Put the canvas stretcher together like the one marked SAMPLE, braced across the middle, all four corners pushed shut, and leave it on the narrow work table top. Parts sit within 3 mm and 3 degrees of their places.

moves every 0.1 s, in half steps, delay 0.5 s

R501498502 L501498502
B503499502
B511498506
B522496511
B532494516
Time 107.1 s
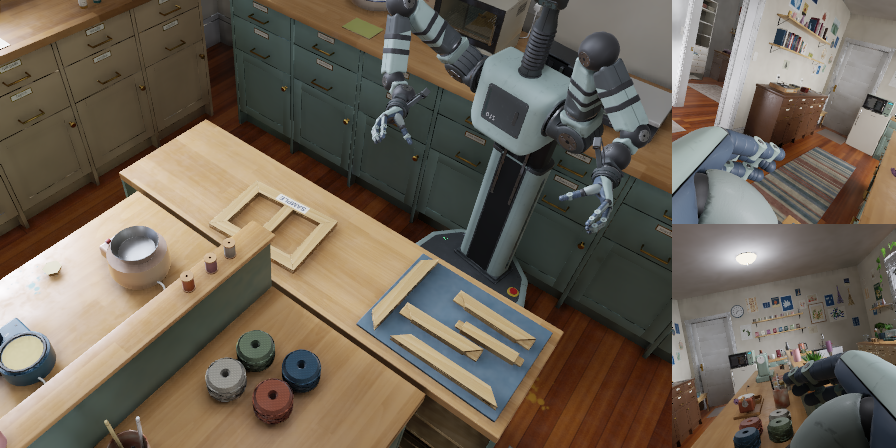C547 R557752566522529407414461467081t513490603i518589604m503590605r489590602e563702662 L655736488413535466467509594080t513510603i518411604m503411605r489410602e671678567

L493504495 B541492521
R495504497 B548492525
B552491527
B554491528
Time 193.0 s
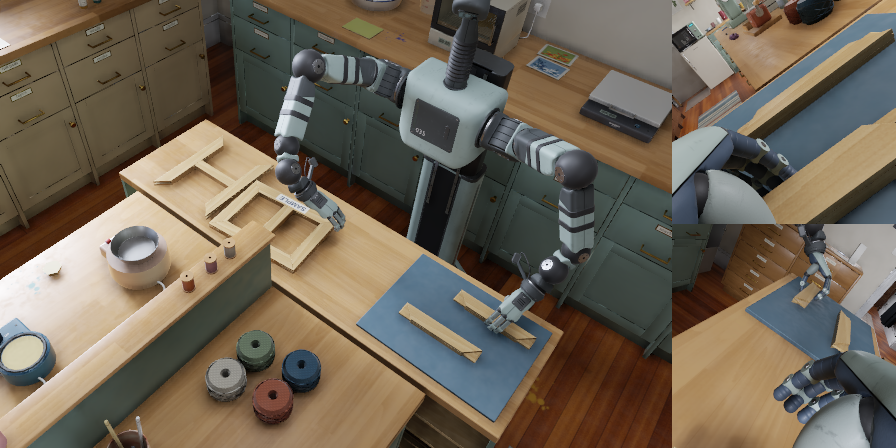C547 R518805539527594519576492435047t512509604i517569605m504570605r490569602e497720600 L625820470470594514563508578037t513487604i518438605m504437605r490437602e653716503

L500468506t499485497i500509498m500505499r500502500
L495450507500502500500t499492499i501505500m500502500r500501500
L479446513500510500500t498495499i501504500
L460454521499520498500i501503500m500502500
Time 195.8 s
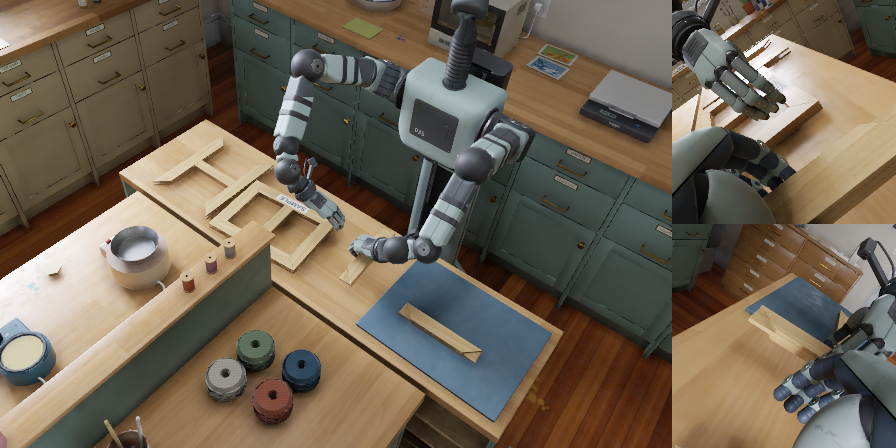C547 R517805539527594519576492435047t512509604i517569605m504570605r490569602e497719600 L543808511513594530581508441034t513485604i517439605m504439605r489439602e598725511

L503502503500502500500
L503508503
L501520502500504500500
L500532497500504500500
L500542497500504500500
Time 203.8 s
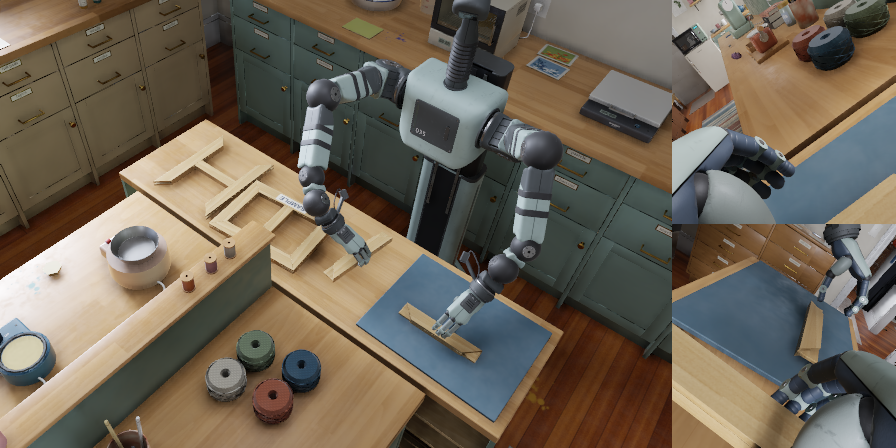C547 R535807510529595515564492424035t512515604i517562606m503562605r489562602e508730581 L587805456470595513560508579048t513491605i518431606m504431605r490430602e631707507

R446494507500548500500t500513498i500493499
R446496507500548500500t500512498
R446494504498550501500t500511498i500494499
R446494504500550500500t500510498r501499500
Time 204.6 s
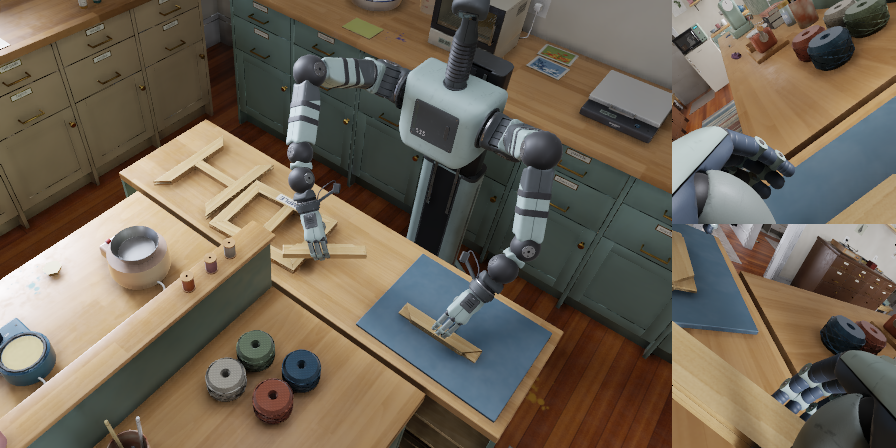C547 R511805510532594492498492400034t512516604i517562605m503562605r489562602e498722597 L587805456470595513560508579048t513491605i518431606m504431605r490430602e631707507

R454496505500544500500t500511498
R467496505498532501500t500510498
R479496503498520501500
R490496503500510500500
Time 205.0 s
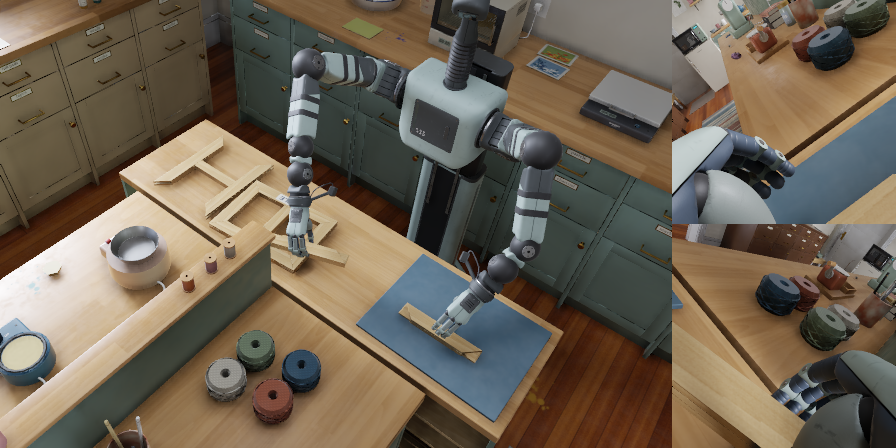C547 R499804510527595481463492407034t512515604i518562605m503562605r490562602e497719600 L587805456470595513560508579048t513491605i518431606m504431605r490430602e631707507

hold
hold
hold
L501504504
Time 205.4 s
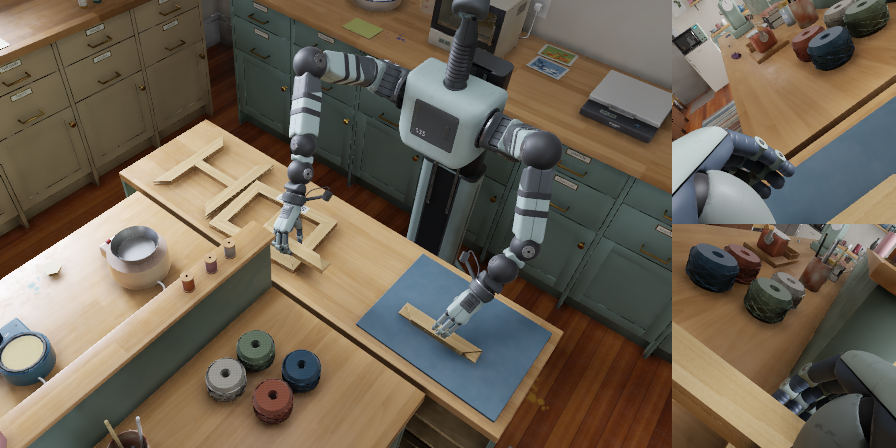C547 R490804511520594474439492421034t512516604i518562605m503562605r490562602e498717600 L587805456470595513560508579048t513491605i518431606m504431605r490430602e631707507

L502514509
L502528514
L504540517498500501500
L503546516
L503546513
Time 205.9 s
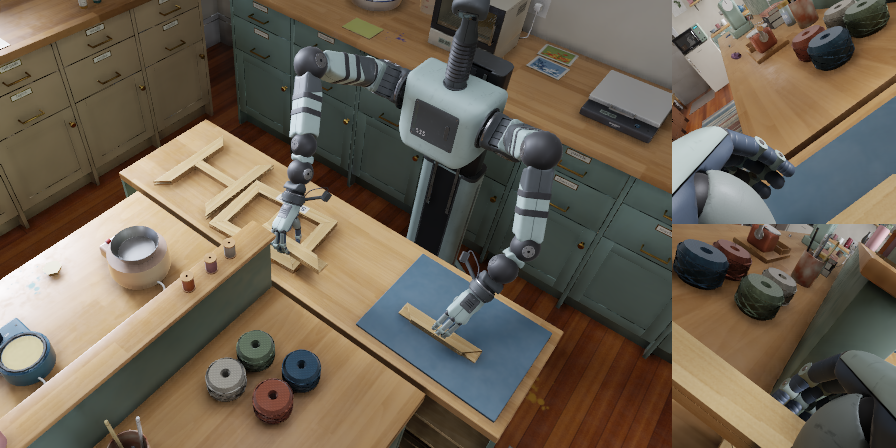C547 R490803511520594474437492423034t512516604i518562605m503562605r490562602e499717600 L587805456470595513560508579048t513491605i518431606m504431605r490430602e631707507

L502540506
L501530504
L500518503
L500508503
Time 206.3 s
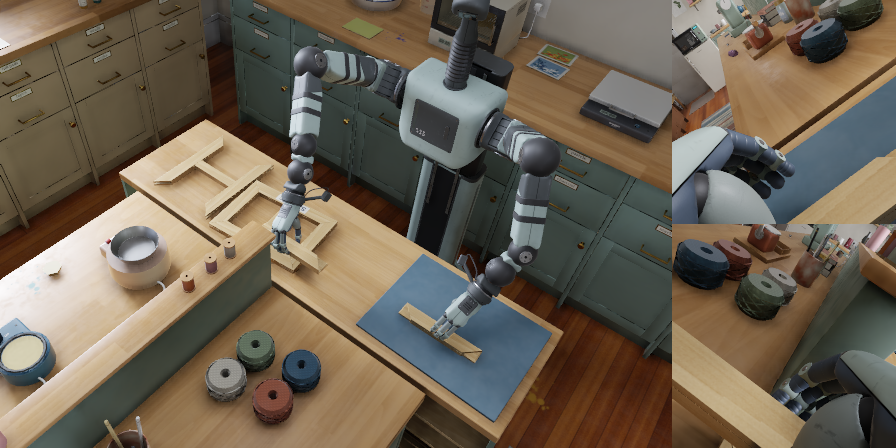C547 R490804511520594474437492423034t512516604i518562605m503562605r490562602e499717600 L587812459470594513560509579048t513491605i518431606m504431605r490430602e631710505

hold
hold
Lt499499500
hold
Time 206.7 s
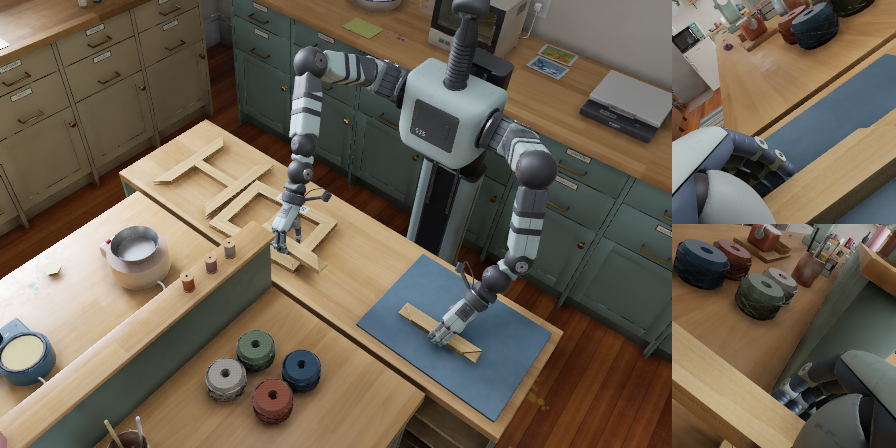C547 R490804511520594474437492423034t512516604i518562605m503562605r490562602e499717600 L587820460470594513560509579048t513491605i518431606m504431605r490430602e630717502

Lt499497500i500501500m500502500r499502500
Lt499494500i500504500m500505500r499505500
Li500505500
L501502502i500505500m500505500r500505500
Rt501511498r499498500 Lt499495500i500505500m500504500r500504500
hold
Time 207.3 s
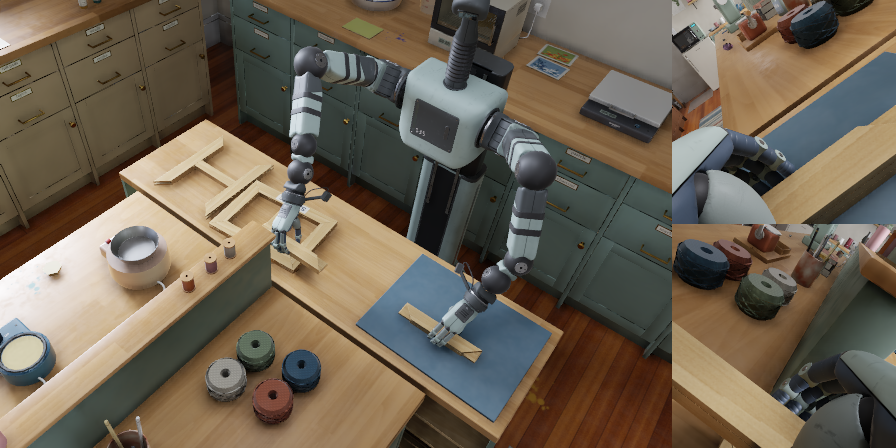C547 R490804511520594474437492423034t512516604i518562605m503562605r490562602e499717600 L587820460470594513560509579048t513491604i518431606m504431605r490430602e630717502

Lt499495500
Li500503499m500501499r500503500
Lt500486498i500508498m500504499r500506500
Lt501478495i500513497m500506498
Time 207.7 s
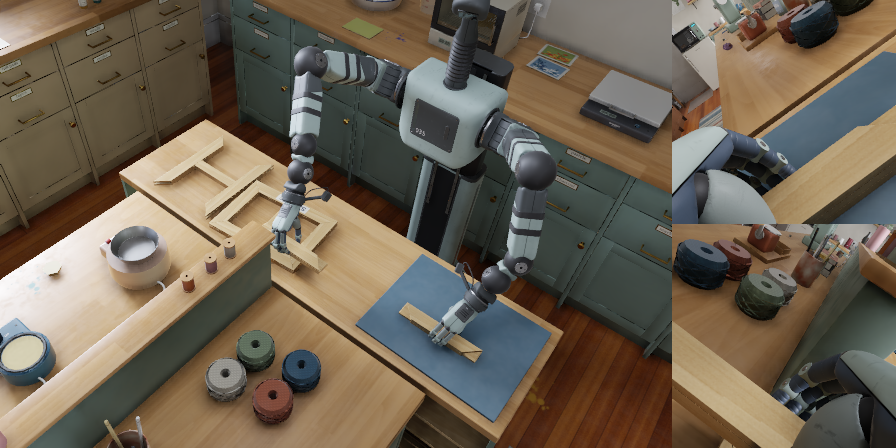C547 R490803511520594474437492423034t512516604i518562605m503562605r490562602e499717600 L587820460470594513560508579039t513488605i518436606m504436605r489436602e630717502

R500500503 Li500511498r501503500
R501508504 L501496502t500483496i500509498m500505499
R505516506 L503488503t499490498i500506499m500503500
R507522508 L501470504t498495499i500504499m500501500r500502500
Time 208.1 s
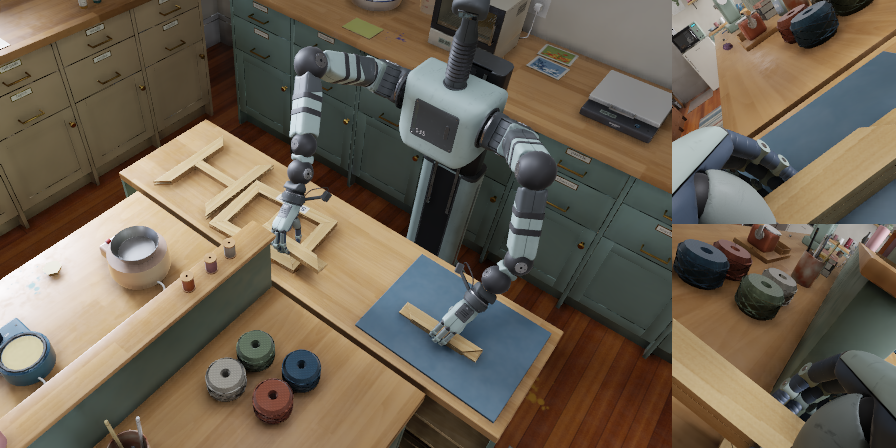C547 R490803511520594474437492423034t513516604i518562605m503562605r489562602e499717600 L587820460470594513560508579036t514487605i518439605m504438605r489439602e630718502

R506522510 L497452508t498496500i500503500r500501499
R505514509500498500500 L483444523
L464446538t500494500
Rt499510498m501497499r501498499 L443460559t501492499r500501500
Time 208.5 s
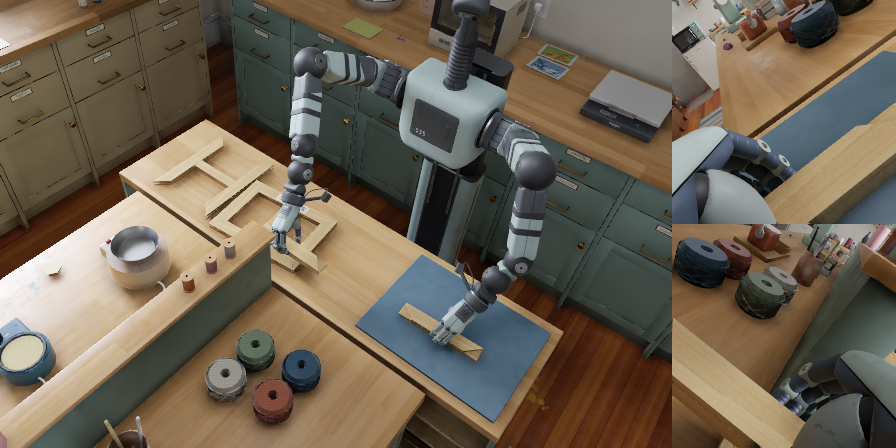C547 R490805511520594474437492423034t513516604i518562605m503562605r489562602e498718600 L587820459470595513560509579033t514485604i518440605m504439605r490440602e630717502

L425474575501498502500t501493499r500499500
L421482580t500494499
L426486577t500496499i500502499m500501500r500501500
Rt500512498i500494499 L444488558r500501500
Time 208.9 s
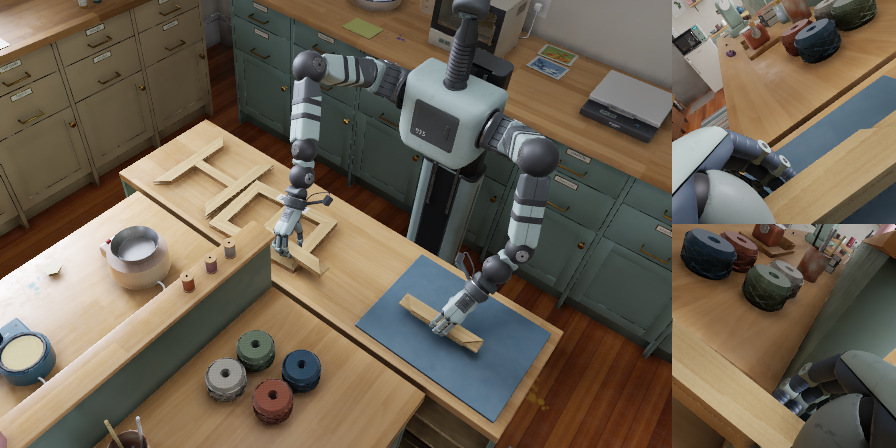C547 R491809512520595474437492422034t513516604i518562605m503562605r489562602e498720599 L585811462470594512560509580035t513487605i518440606m504439605r490440602e630710506

Rt500513498 L466492537
L486496517t501492499i499504499m500502499
Lt501487498i499506499m500503499r500501500
R501498502 Lt501485498i499507499m500504499r500502500
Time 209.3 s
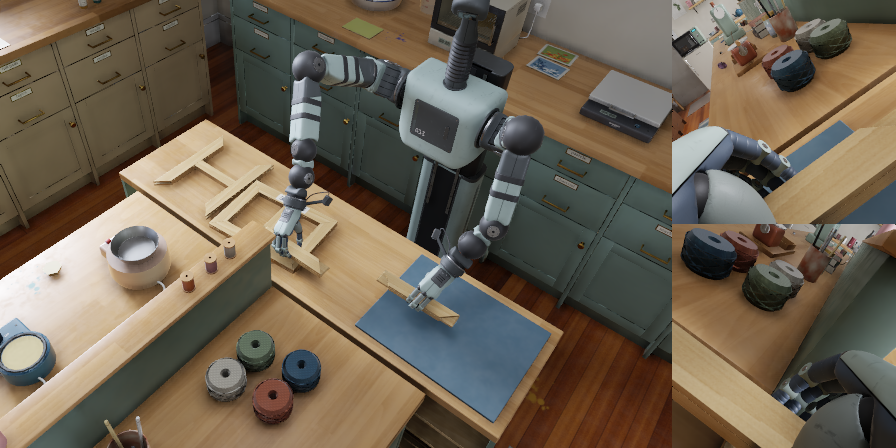C547 R491809512520594474437492422034t512516604i518562605m504562605r490562602e498720599 L570806477469594513559509580035t513487605i518439606m504439605r490438602e620702514

Rt500511498r500499500
Lt500488498
Rt500510498 Lt500490499
Ri499495499 Lt500492499i500506499m500503499
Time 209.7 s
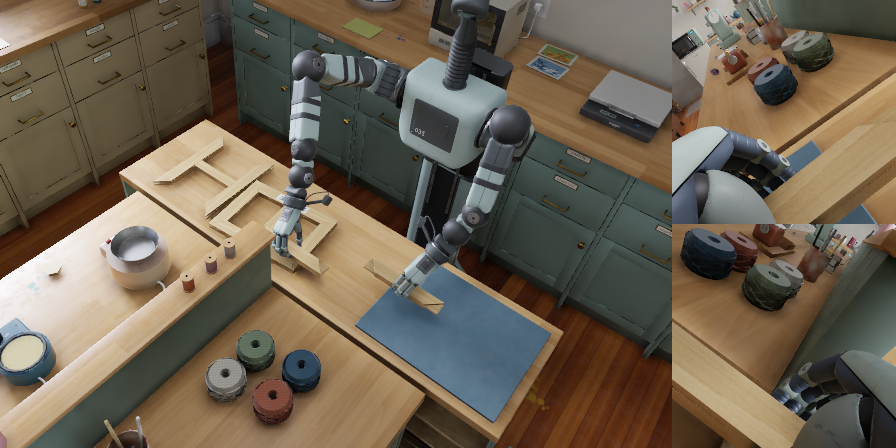C547 R491809512520594474437492422034t512516604i518562605m504562605r490562602e498720599 L563805484469594513559508580035t513487604i518440605m504439605r489439602e614699519

Ri499495500 L503498500t500493499i500505499
Lt500493499i500504499m500501500
Rt501512498i500494499r500498500 Lt500494499
Rt500511498 Li500503500
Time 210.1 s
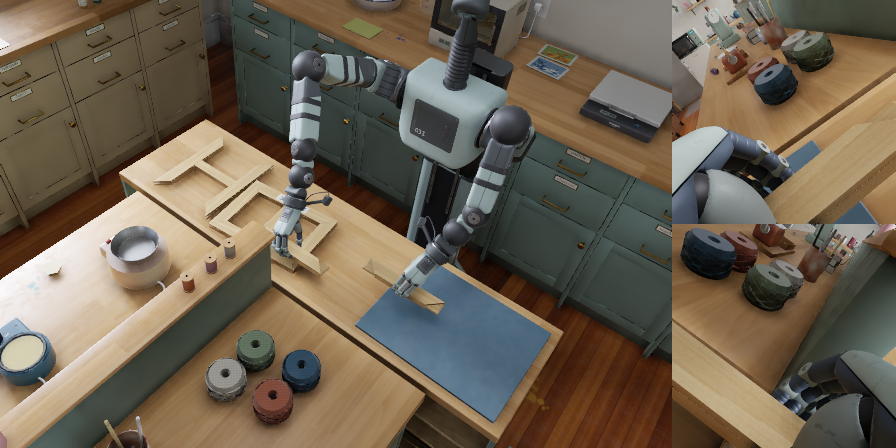C547 R491809512520594474437492422034t512516604i518562605m504562605r490563602e498720599 L563805483469594513559508580033t514485604i517439605m504439605r489439602e614699519

Rt500510498
Rt500509499i500495500 Lt500492499i500504499 B500498500
Rt500510498 B499492500
Rt500511498i500495499 Lt499493499 B499483500
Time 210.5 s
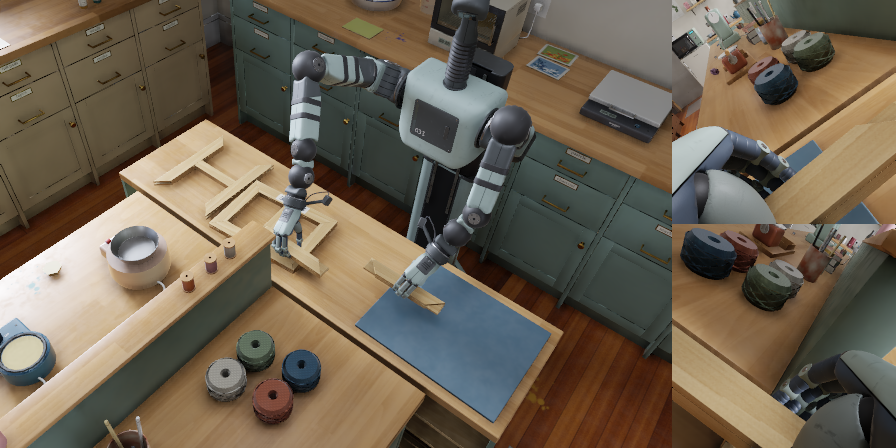C547 R491809512520594474437492422034t512516604i517562606m504562605r490563602e498720599 L563805483469594513559508580034t514486605i517440605m504439605r489440602e614699519

B498473500
Rt500509499i500496499m499498500 Lt500491499m500502499 B497464500
Rt500508499 Li500505500 B496457501
Rt501510498i500495499m500497499 Lt500490499 B496450501
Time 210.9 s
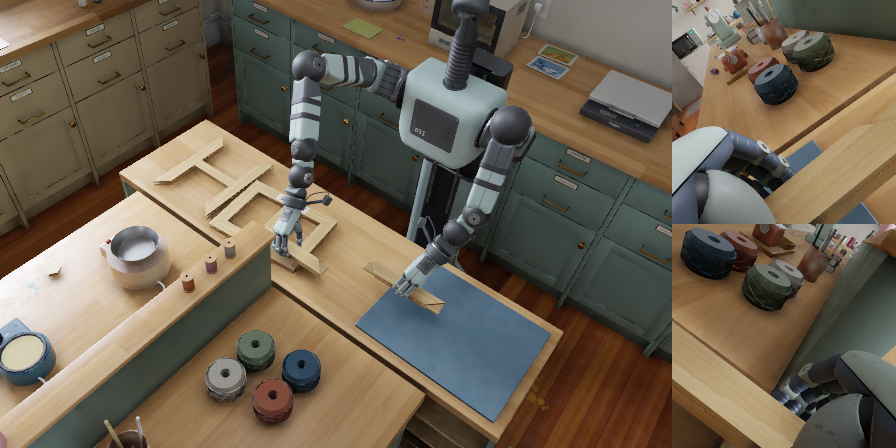C547 R490809512520595474437492422034t512515604i517562605m504562605r490562602e498720599 L563805483469594513559508580034t514486604i517439605m504439605r489440602e614699519

Lr500502499 B496444501
Lt500491499 B495440500
Rt500510499 Lt500493499i500504499m500502500 B495436500
Rt500512498i500494499r500498499 Lt500495499i501503499m500501500r500501500 B494433500
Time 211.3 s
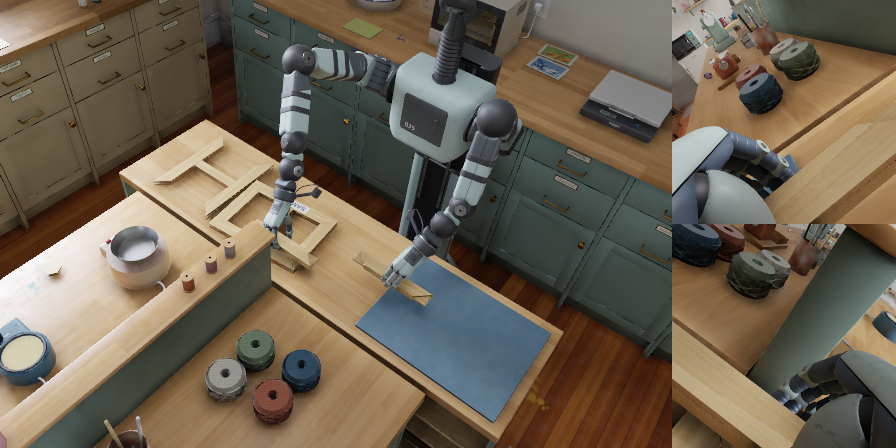C547 R481809521520595474437492422034t512516604i517562605m504563605r490562602e490720606 L554805492469594513559508580034t513486604i517440605m503439605r489440602e606699526

Rt500513498i500493499 Lt499496499 B494433501
Lt499496500i500502500r501500500 B494432501
Rt500512498i500494499 Lt500493500i500503500r500501500 B495433501
Lt500490499i500505499m500502499 B495435500
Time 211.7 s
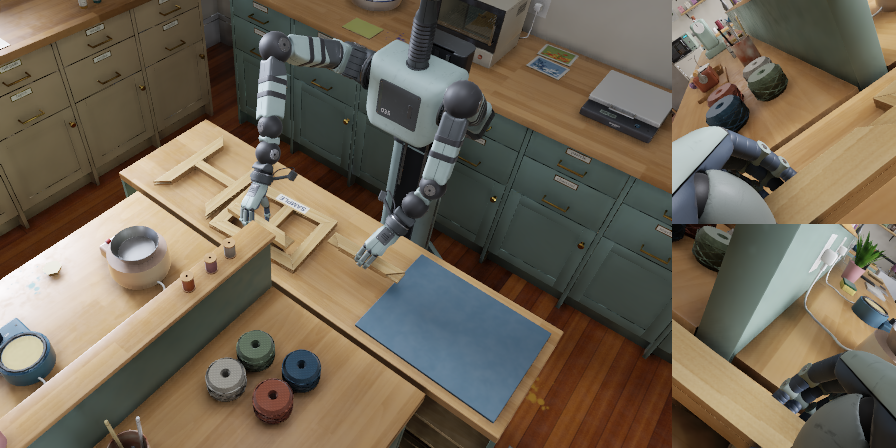C547 R464809537520595474438492422034t513516604i517562605m504562605r490562602e473720622 L537805508469594513559508580034t513486605i517439606m503439605r489440602e589699542

Rt499510498r500499500 Lt501490499 B495440500
Ri500495499 Lt500493499i500504499m500502500 B496445501
Lt500495499i500502499m500501500 B496452501
Li500502500 B497458500
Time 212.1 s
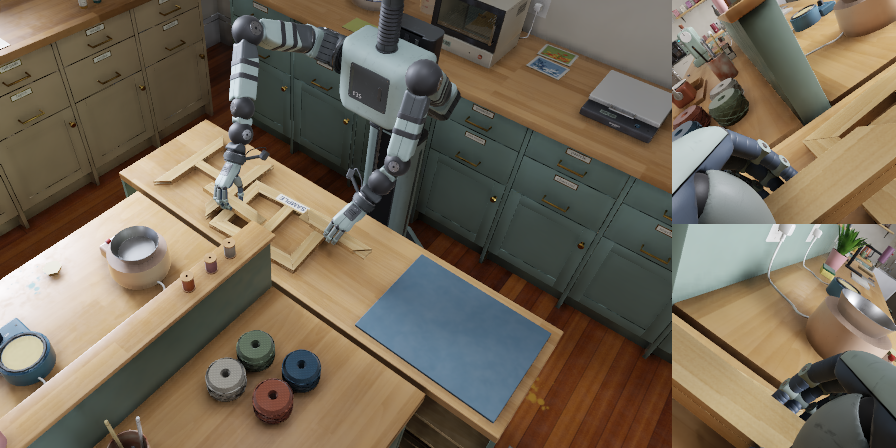C547 R443809557520594474438492422034t513516604i517562605m504562605r490562601e452720641 L516805529469594513559508580035t513487604i518439605m503439605r490439602e569699562

B497466500
Lt501492499i499504500m500502500 B498474500
Lt501491499i499505499 B498483500
Rt501511498 Lt501492499 B499492500
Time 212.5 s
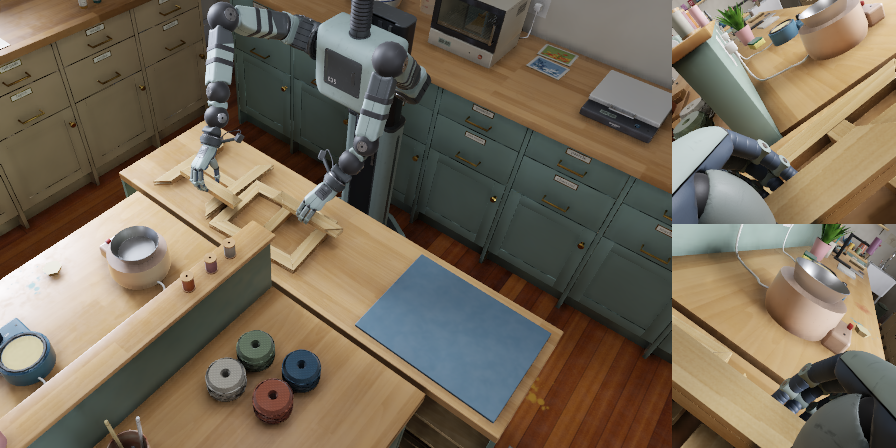C547 R424809574520594474438492422034t512516604i517562605m504562605r489562602e433720659 L497805546469594512559508580034t513486605i518440605m503439605r489439602e550699580

Lt500494499i500503499
Lt500495500
Lm500501500
hold
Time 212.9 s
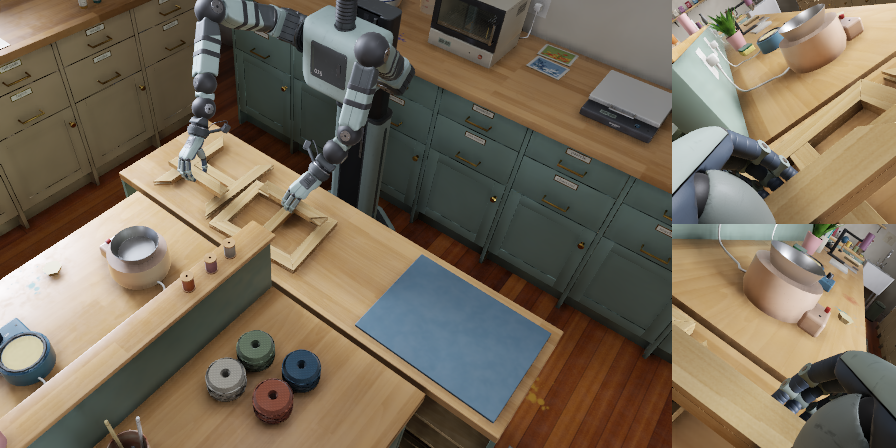C547 R414809584520594474438492422034t512516604i518562605m504562605r489562602e422720669 L487805555469594512559508580035t513486604i518439606m503439606r489439602e539699590

Lt500494499m500501499
hold
Lt499495499i500502500
Lt500493499i500503500
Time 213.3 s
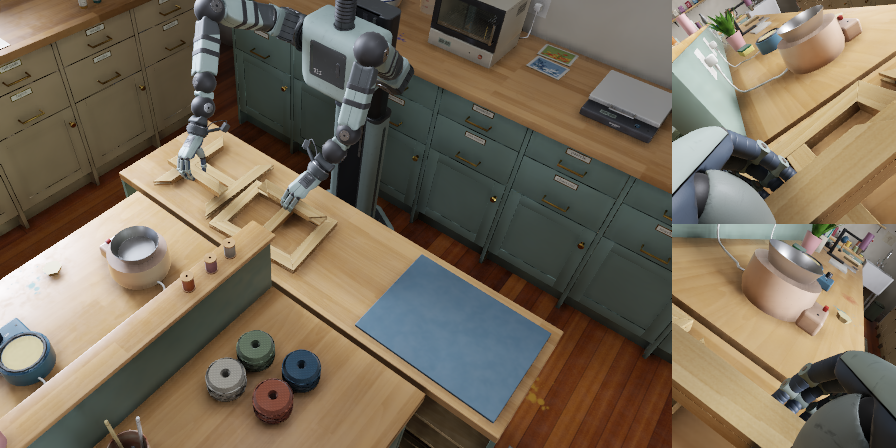C547 R414809584520595474438492422034t512516604i518562605m504562605r489562602e421720671 L488805555469594513559508581035t513487605i517439605m503439606r489440602e537699592

Lt500490499i500505500m500502500r500502499
Li500506499
R500498500 Lt500491499i500505499
R495500494 Lt500494499i500504499r501501500
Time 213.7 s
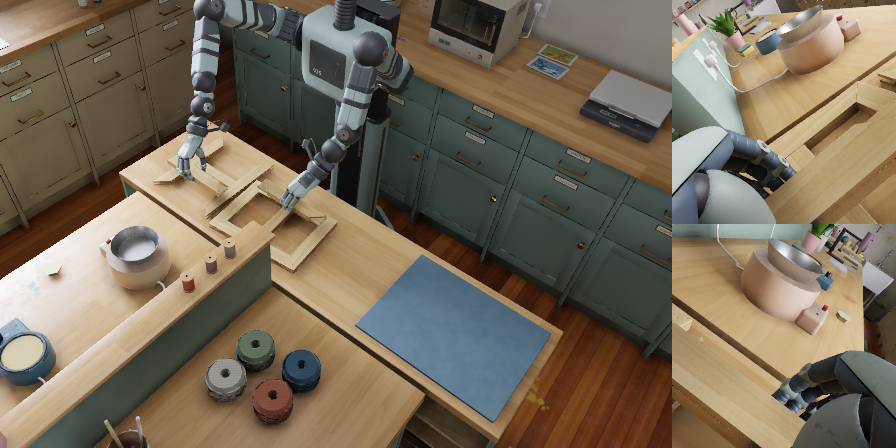C547 R414809584520594474438492422034t512516604i518562605m504562605r489562602e421720671 L487805556469594513559508580035t514487605i517439605m503439605r489440602e537699592

R486504483 Lt499495499i500503499
R477508470500498500500 Lt499496500i500502500m500501500r501500500
R468510459
R462512453500496500500t500512498i500494499 Lt500494500i500503500
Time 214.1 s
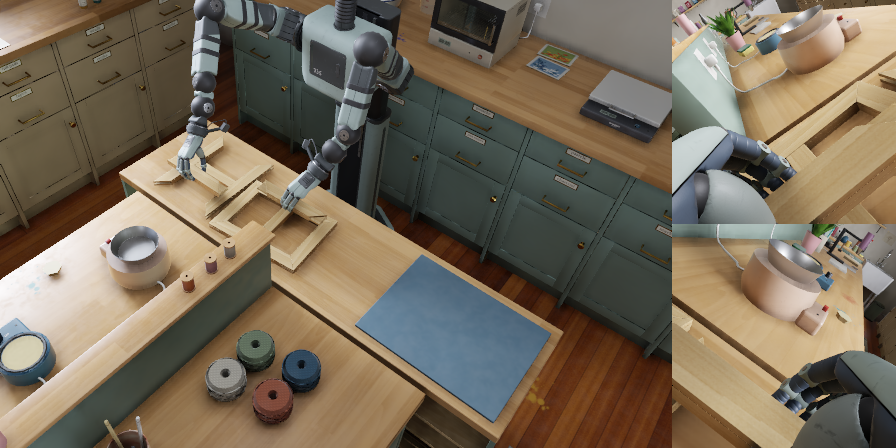C547 R414809584520594474438492422034t512516604i518562605m504562605r489562602e421720671 L487805556469594513559508580034t513486605i517439606m503439606r489440602e537699592

R460512450 Lt500495499r499500500
R461512452498498501500 Li500502499
R465516456498498501500 Lt500497499
R470524465
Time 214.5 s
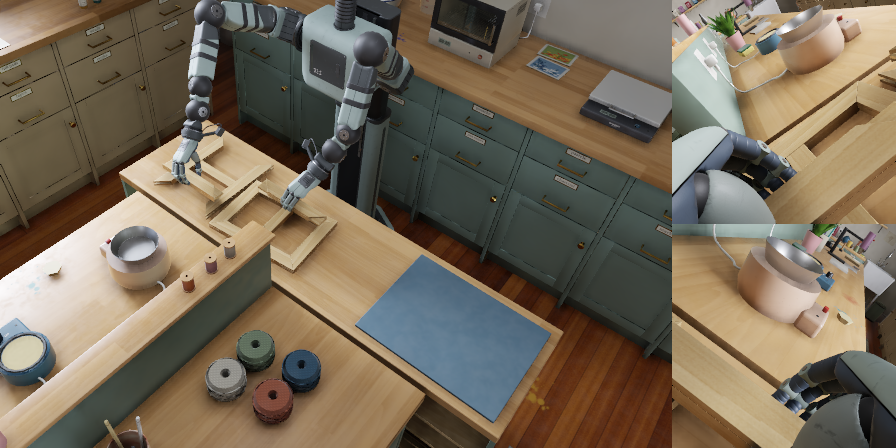C547 R410810579521594475439492421034t512516604i518562605m504562605r489562602e421722668 L487805556469594513559508580035t513487605i517439606m503439606r490439602e537699592

R479530476 Lt501495500i500503500
R489532491 Lt501490499i500505499m500502499r500501500
R499528498 Lt501488499i500506499m500503499
R500516503 Lt501490499i500505499
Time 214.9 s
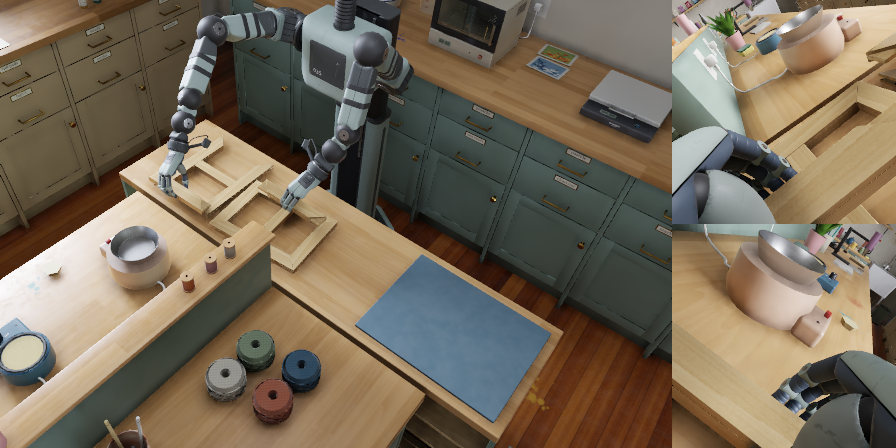C547 R402813568521595475440492420034t512516604i518562605m504562605r489562602e423732661 L487805556469594513559508580035t513487604i517439605m503439606r489439602e537699592

R500506503
R501502504 Lt500493499
Lt500494499i500504499m500502499
Lt500495500i500503500
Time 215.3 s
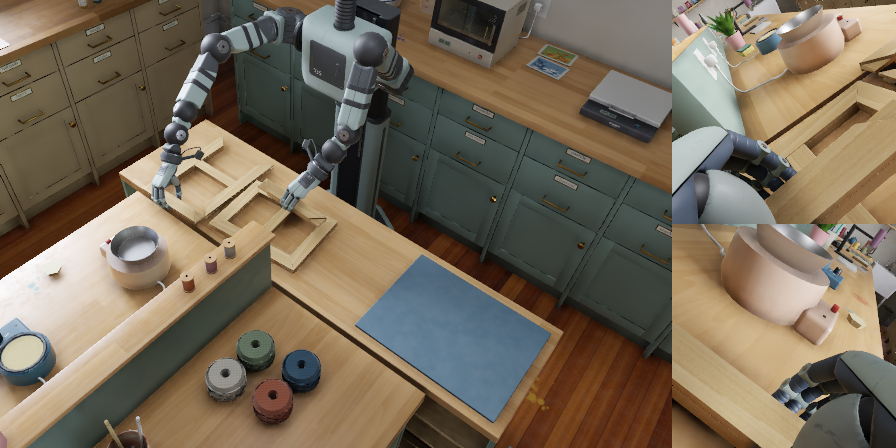C547 R398820563521595475441492420034t512516604i518562605m504562605r489562602e426743655 L487805556469594513559508580034t513486604i517440605m503439606r489439602e537699592

hold
Lt500493499
hold
R504502505 Lt500495499
R508502509 Lt500496500
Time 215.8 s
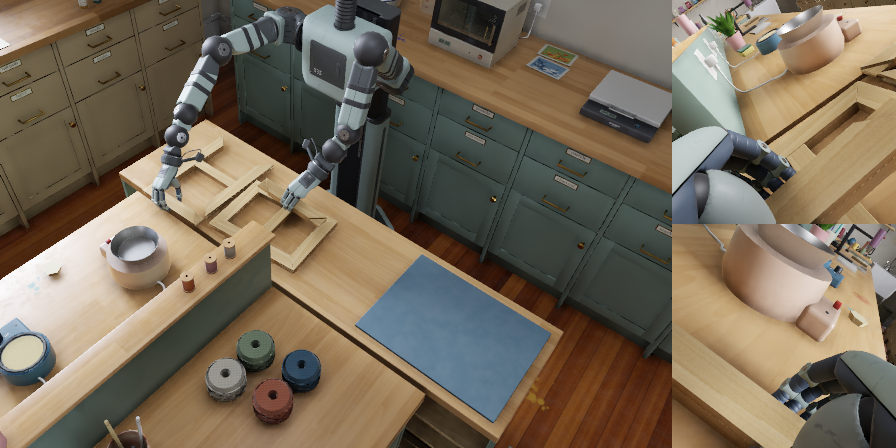C547 R398822563521595475441492420034t513516604i518562605m504562605r489562602e426745655 L487805556469594513559508580034t513487605i517440605m503440605r489439602e537699592

R510502515 Lm500501500
R514502520
R518502524
R522502529 Li500502499
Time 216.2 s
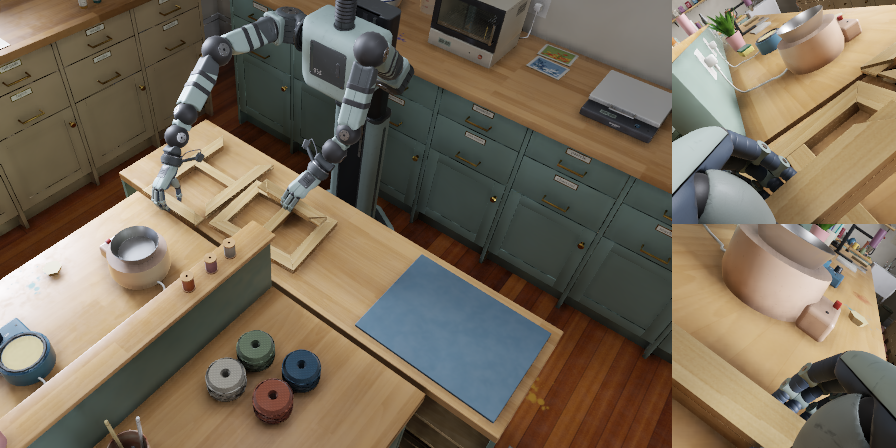C547 R398821563521595475441492420034t513516604i518562605m504562605r489562602e426745655 L487805556469594513559508580034t513486605i517439606m503439605r489439602e537699592

R521502527 Lt500496500
R515502521
R510502515 Lt500496499i500502500
R506502510
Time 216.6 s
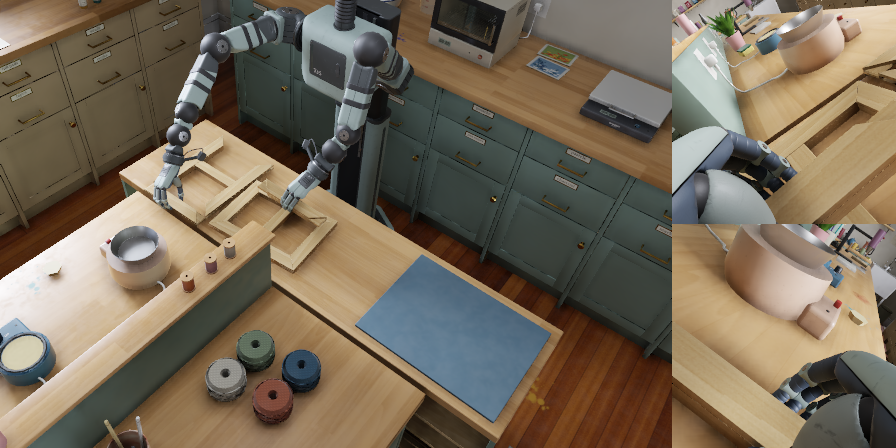C547 R399822565521594475441491420034t513516604i518563605m504563605r489563602e425742656 L487805556469594513559508580035t513487605i517440606m503439605r489439602e537699592

hold
Lt500494500i500503500
Lt500491499i500505499m500502499
hold
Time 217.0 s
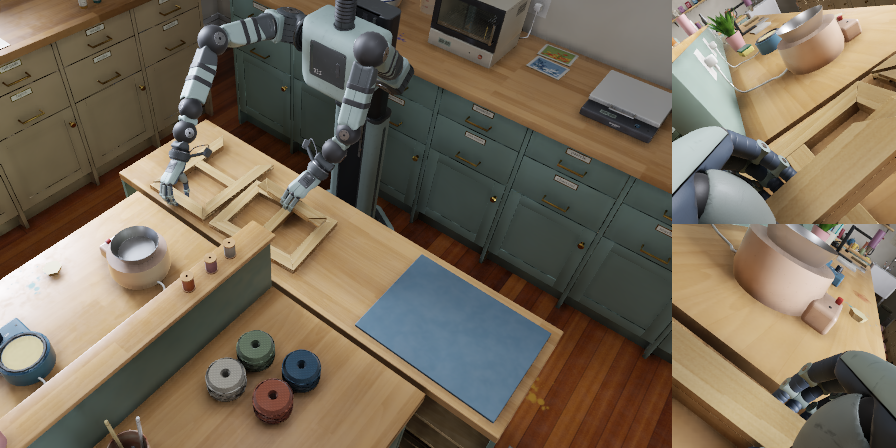C547 R403822570521594474441491420034t513516604i518563605m504563605r489563602e423738659 L487805556469594513559508580035t513487605i517439605m503439605r489439602e537699592

R502502506 Lt500493499i500504499
R504502507500502500500 Lt500494499
R505502509 Lt500495499
R506502510 Li500503500
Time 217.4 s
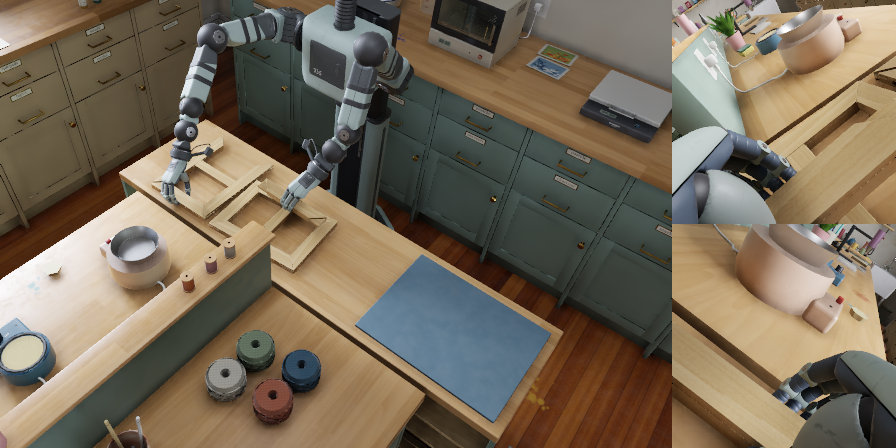C547 R403822570521594475441491420034t513516604i518563605m504563605r489563602e423737659 L487805556469594513559508580035t513487605i517439606m503439605r489439602e537699592

R509502513 Lt500492499i500504499
R509502513 Lt500490499i500505499m501502500r500501500
R508502512
R505502509
